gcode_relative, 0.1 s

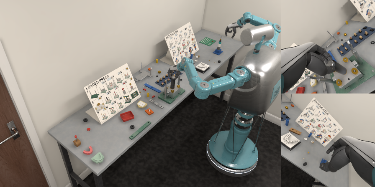R 429 -350 297, 1 -1 -100, 100 0 1, 25, tips 15 19 124, 15 74 126, 7 43 74. L 516 347 183, 4 -2 -100, -100 0 -4, 18, tips 15 -30 124, 24 -64 125, 7 -63 125. Base. Camera -380 1729 1388, 51 -57 -64, -74 -67 0

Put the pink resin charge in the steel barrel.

T1 G91 G1 X0.0 Y0.0 Z0.0 A0.0 B0.0 C0.0 S24.4
T2 G91 G1 X0.0 Y0.0 Z0.0 A0.0 B0.0 C0.0 S4.1
T2 M100 (thumb) -0.1 3.6 0.8
T2 M100 (index) 0.4 -1.5 0.5
T2 M100 (middle) 0.0 -1.0 0.5
